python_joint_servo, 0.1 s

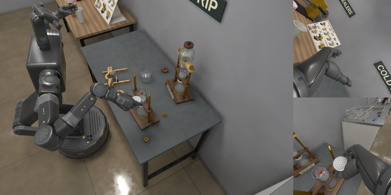R joints 80 90 -52 126 59 -71 109, 496 -397 283, 55 37 -75, 57 -82 1, 36, tips 15 11 124, 15 78 125, 6 45 63, -10 43 56, -22 42 51. L joints -6 22 110 143 91 -79 87, 198 490 369, 95 -30 12, -31 -95 7, 96, tips 15 12 123, 21 -106 124, 4 -106 125, -13 -107 122, -28 -104 102. Torso joints 181. Base. Camera 402 -1025 1138, 14 59 -79, 97 -23 0
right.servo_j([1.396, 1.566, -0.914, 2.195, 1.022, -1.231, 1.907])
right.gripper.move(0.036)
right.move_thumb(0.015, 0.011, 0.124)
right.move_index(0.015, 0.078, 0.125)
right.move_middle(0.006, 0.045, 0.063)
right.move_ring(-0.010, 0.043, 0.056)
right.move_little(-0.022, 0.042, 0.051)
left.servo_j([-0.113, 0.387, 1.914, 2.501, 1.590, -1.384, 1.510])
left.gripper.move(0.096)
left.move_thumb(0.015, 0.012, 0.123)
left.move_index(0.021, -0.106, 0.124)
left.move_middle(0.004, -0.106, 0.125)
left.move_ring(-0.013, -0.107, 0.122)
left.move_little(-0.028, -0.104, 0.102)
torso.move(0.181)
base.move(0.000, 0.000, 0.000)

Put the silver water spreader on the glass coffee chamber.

right.servo_j([1.436, 1.425, -0.873, 2.247, 0.985, -1.428, 2.002])
right.gripper.move(0.020)
right.move_thumb(0.016, 0.024, 0.123)
right.move_index(0.016, 0.066, 0.123)
right.move_ring(-0.011, 0.043, 0.055)
